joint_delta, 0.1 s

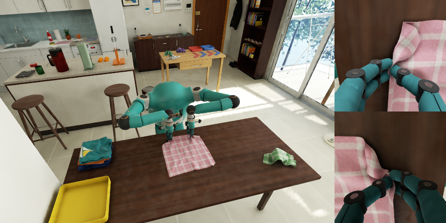R joints 121 57 -75 133 97 -87 -76, 353 -72 27, 0 -1 -100, -100 0 0, 0, tips 0 -5 146, 12 7 147, -12 6 148. L joints 125 62 -80 136 -82 83 102, 350 95 29, 0 1 -100, 100 1 0, 0, tips 0 8 146, 12 -4 148, -12 -6 148. Torso joints 314. Base. Camera 1296 -240 959, -81 14 -58, 20 98 -5

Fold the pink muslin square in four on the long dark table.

R501501502504502500502510t500487499i500509499m500510499 L501500501504503501503510t500510499i500488499m500489499 B500500500
